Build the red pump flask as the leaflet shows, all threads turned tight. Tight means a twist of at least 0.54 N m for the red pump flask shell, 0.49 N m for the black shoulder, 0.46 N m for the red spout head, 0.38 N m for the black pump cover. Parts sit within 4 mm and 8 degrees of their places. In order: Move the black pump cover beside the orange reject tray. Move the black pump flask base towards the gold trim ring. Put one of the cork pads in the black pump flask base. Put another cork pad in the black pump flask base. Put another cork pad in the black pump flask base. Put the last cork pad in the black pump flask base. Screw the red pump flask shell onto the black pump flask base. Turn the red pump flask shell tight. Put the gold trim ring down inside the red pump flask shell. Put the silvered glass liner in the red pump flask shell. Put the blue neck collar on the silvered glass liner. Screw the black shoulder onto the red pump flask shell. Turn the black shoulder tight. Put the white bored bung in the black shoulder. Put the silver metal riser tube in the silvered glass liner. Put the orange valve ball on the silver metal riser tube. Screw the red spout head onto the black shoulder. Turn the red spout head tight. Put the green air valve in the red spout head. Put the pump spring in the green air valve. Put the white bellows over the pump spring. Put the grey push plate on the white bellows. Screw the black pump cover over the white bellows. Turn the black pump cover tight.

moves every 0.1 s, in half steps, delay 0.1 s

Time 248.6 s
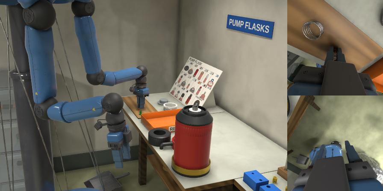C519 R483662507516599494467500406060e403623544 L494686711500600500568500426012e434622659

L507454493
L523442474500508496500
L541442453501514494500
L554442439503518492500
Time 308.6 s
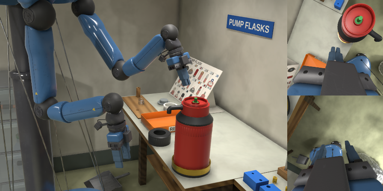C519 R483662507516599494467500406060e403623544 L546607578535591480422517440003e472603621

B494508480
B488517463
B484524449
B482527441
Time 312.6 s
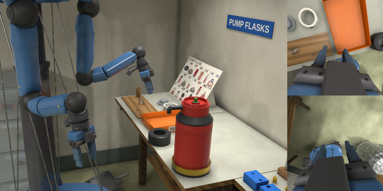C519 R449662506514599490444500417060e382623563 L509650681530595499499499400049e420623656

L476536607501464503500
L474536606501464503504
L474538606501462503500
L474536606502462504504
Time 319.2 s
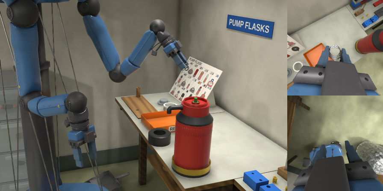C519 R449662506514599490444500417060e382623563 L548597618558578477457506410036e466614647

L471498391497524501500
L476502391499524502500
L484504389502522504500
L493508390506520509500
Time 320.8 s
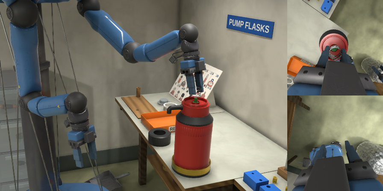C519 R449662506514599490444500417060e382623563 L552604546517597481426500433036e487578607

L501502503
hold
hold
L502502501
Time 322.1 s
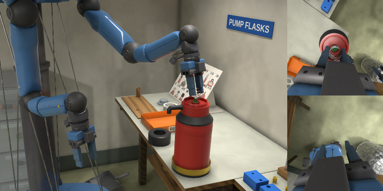C519 R449662506514599490444500417060e382623563 L552607546517597481426500433036e487579607

L500508500
L500510500
L500510500
L499508502
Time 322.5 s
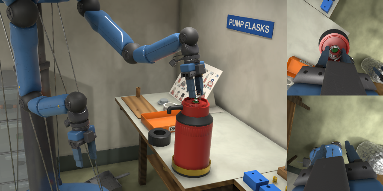C519 R449662506514599490444500417060e382623563 L552609546517597481426500433036e486579607

L499508502
L500510500
L500510500
L500508500
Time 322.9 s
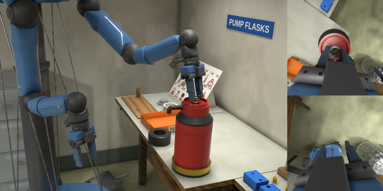C519 R449662506514599490444500417060e382623563 L552611546517597481426500433036e486580608

L500508500
L500508500
L499506502
hold
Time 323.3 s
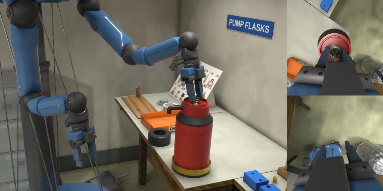C519 R449662506514599490444500417060e382623563 L552613546517597481426500433036e486581608

hold
L500502500500500500500
hold
hold
L500502500500500500512
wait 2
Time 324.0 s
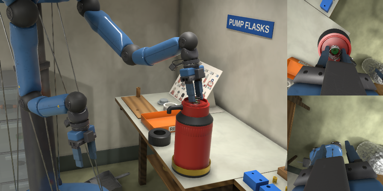C519 R449662506514599490444500417060e382623563 L552613546517597481426500433038e486581608

hold
hold
hold
L498484499
L500462500
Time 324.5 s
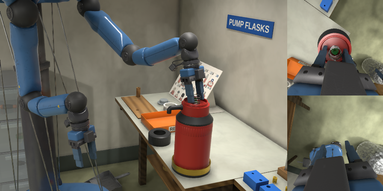C519 R449662506514599490444500417060e382623563 L552612546517597481426500433048e486581608

L500450512500498500500
L497454531499494497500
L498476557498490496504
L495506584496486495500
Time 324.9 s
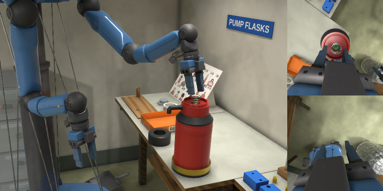C519 R449662506514599490444500417060e382623563 L552603551519596481428501431048e486583610

L495524600497484493507
L497530604497482493500
L497530604497482493503
L495532603497482493500
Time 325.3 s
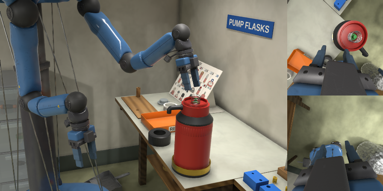C519 R449662506514599490444500417060e382623563 L551609575527594481439502421058e480598624

L494532602497482493503
L495530603497482493500
L495530603497482493504
L495530603497482493500
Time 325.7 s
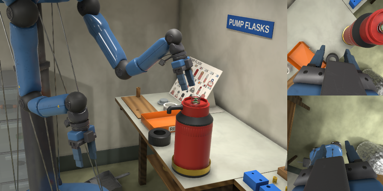C519 R449662506514599490444500417060e382623563 L550616598535592482450502413065e472609637

L495530603499482494500
L495530603499482494500
L496532601496482495505
L495536603498482496500
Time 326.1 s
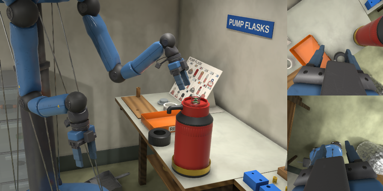C519 R449662506514599490444500417060e382623563 L549622618540590485461502408070e462616649

L494540602498480499504
L493544599500478504500
L492548596500476507503
L492552596500476507500
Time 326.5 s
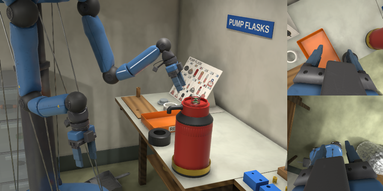C519 R449662506514599490444500417060e382623563 L547631640541591490476500403077e454619656

L492552596500476507503
L492550596500476507500
L491550595500478507503
L492550596501478506500
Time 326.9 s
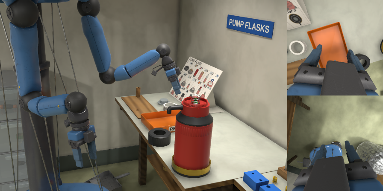C519 R449662506514599490444500417060e382623563 L545644664537593497495499400083e450620661

L492552596501476506503
L491552595500476507500
L491550595500476507503
L492550596500476507500
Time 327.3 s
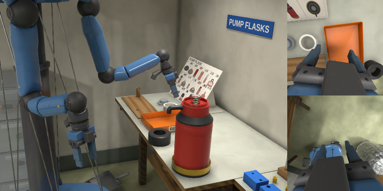C519 R449662506514599490444500417060e382623563 L543655685532595503513499401089e449620664

L493550595500478507503
L492550594500478507500
L491544584501480506500
L494532567501484506500
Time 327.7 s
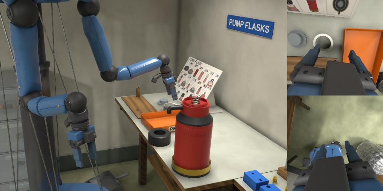C519 R449662506514599490444500417060e382623563 L541665703526596507528499404092e453619670

L496520540501490503500
L499508516
hold
hold
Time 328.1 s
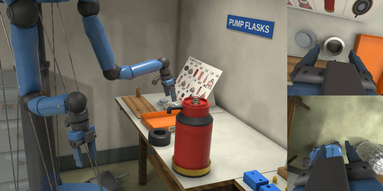C519 R449662506514599490444500417060e382623563 L541669710525597508533500406092e454618671

L498498499
L498512499500498500500
L500534500
L500548500
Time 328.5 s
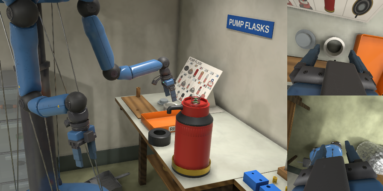C519 R449662506514599490444500417060e382623563 L541671710524597509534500406092e454618671

L500550500
L500548500
L500542500
L500530500
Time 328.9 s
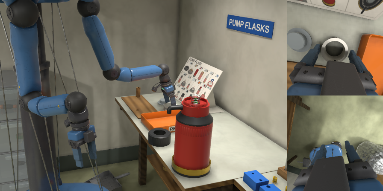C519 R449662506514599490444500417060e382623563 L541683710524597509534500406092e455618671

L498514499
hold
hold
L500500500500500500487
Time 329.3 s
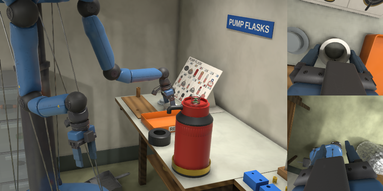C519 R449662506514599490444500417060e382623563 L541685710525597509534500406092e454618671

hold
hold
hold
hold
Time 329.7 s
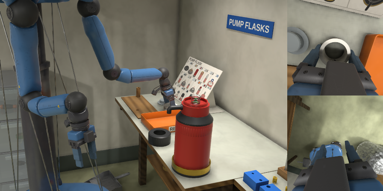C519 R449662506514599490444500417060e382623563 L541685710524597509534500406085e455618671

hold
L500498500500500500493
L500498500500500500504
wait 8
L497498501
hold
hold
hold
L499474497
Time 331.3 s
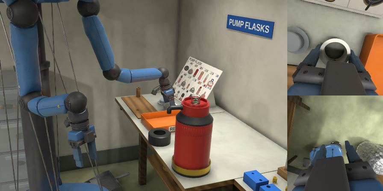C519 R449662506514599490444500417060e382623563 L541685710524597509534500406085e454618671

L494450494
L481434481502502497500
L464426466503506492500
L455422455504506490500
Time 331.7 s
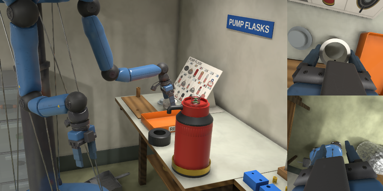C519 R449662506514599490444500417060e382623563 L537672706527596509532500405085e447621668

L451420451504506490500
L449422450504506490500
L451422451502506489500
L452422449502508489500
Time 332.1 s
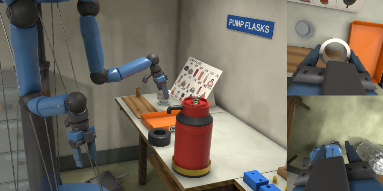C519 R449662506514599490444500417060e382623563 L527656697534593511529501404085e434623661

L454422446504508490500
L463422437505508489500
L478424430502510489500
L494432419501516491500
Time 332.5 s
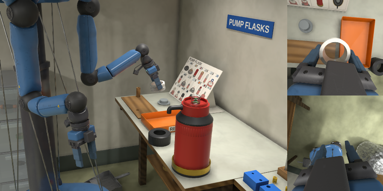C519 R449662506514599490444500417060e382623563 L518639684543590511523501403085e424623658

L511440410498522492500
L525448407497524493500
L533454405497524493500
L535454402497524493500
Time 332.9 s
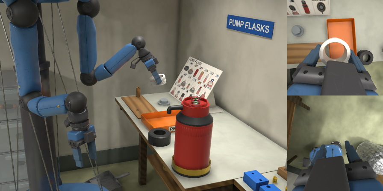C519 R449662506514599490444500417060e382623563 L521626665549587504508500400085e429623659

L535454402497524493500
L537454403499524494500
L537454403499524494500
L534454403497524493500
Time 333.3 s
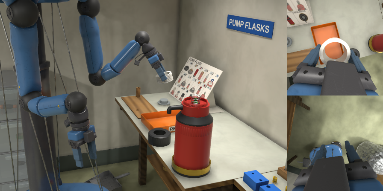C519 R449662506514599490444500417060e382623563 L529616644553585494491499400085e443622656

L533456405497522493500
L534454403498522492500
L534454403498524492500
L533454405497524493500
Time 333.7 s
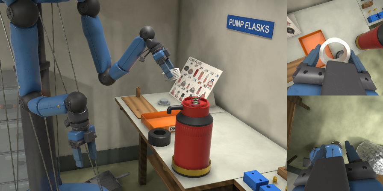C519 R449662506514599490444500417060e382623563 L537605620555581483471499404085e456618649

L532456407499522494500
L531458404499522494500
L529464400499524494500
L525474398502522501500
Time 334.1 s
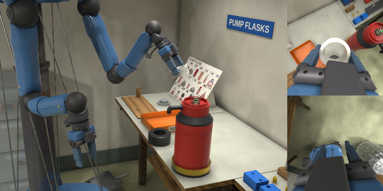C519 R449662506514599490444500417060e382623563 L544597599554579473455500411085e467612639

L523486399505518508500
L518498398510514514500
L515506399515512518500
L514512398515512521500
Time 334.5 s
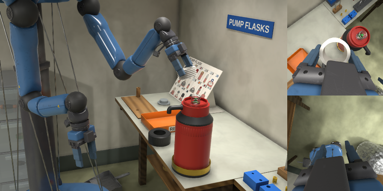C519 R449662506514599490444500417060e382623563 L549596576543586473445502416085e477601625

L511516399514512523500
L512516401514512523500
L512514404513510520500
L509512421511508516500
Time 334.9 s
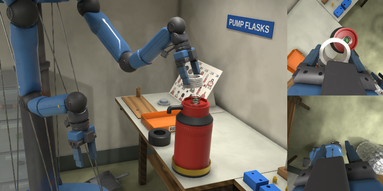C519 R449662506514599490444500417060e382623563 L551599557527594480438501421085e485584610

L506508445507506511500
L503504472503504507500
hold
hold
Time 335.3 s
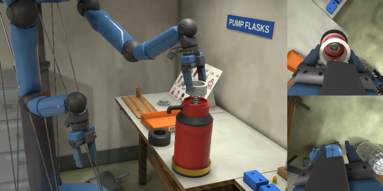C519 R449662506514599490444500417060e382623563 L552600546519597484435500424085e487576605

hold
hold
hold
hold
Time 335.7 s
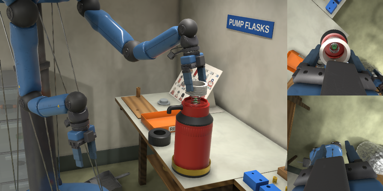C519 R449662506514599490444500417060e382623563 L552600546520597483435500424085e487576605

L499502502
L499506502
L499508502
L499510502
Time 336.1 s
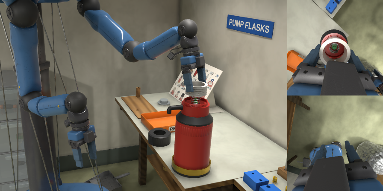C519 R449662506514599490444500417060e382623563 L552601546520597483435500424085e487577606

L500510500
L500510500
L499510502
L499510502
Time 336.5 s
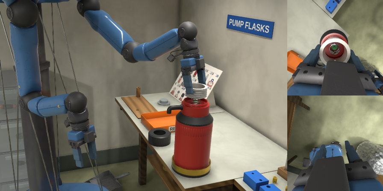C519 R449662506514599490444500417060e382623563 L552604546519597484435500424085e486578606

L500510500
L500510500
L500510500
L500508500
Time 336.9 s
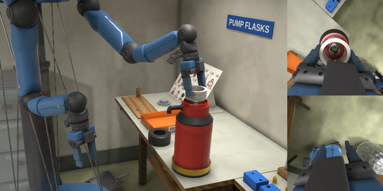C519 R449662506514599490444500417060e382623563 L552606547520597483435500424085e486579607

L500508500
L500510500
L499510502
L499510502
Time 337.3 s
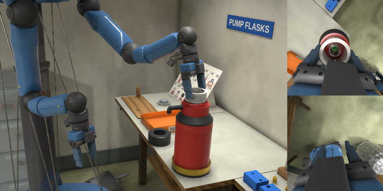C519 R449662506514599490444500417060e382623563 L552608547519597483435500424085e486580607

L500510500
L500512500
L499512502
L499508502
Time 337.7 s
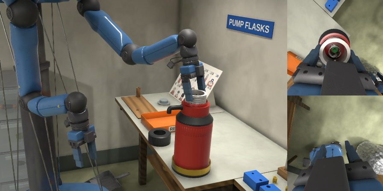C519 R449662506514599490444500417060e382623563 L552611546520597483435500424085e485581607

hold
hold
hold
L499500502500500500510
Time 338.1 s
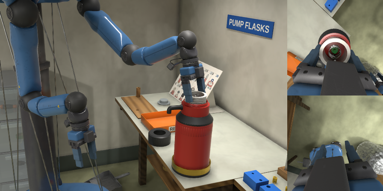C519 R449662506514599490444500417060e382623563 L552611546520597483435500424085e485581607

hold
hold
hold
hold
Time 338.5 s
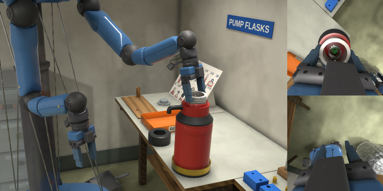C519 R449662506514599490444500417060e382623563 L552612547520597483435500424094e485581608

hold
L500492500
L501472498
L502450504
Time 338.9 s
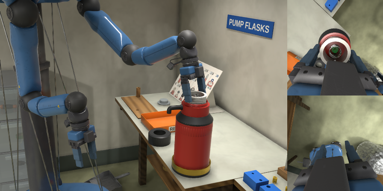C519 R449662506514599490444500417060e382623563 L552608547520597483435500424094e485580607

L510444518502496501500
L524452538502492501500
L542472566501486503500
L554492588502482504500
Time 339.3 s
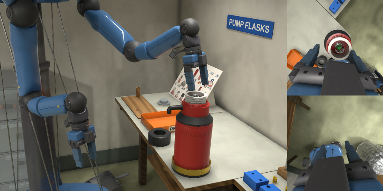C519 R449662506514599490444500417060e382623563 L559599557520597486442500419094e490577609

L559502595504480505500
L557502594502480504497
L553500596502480504500
L548498598502480504500
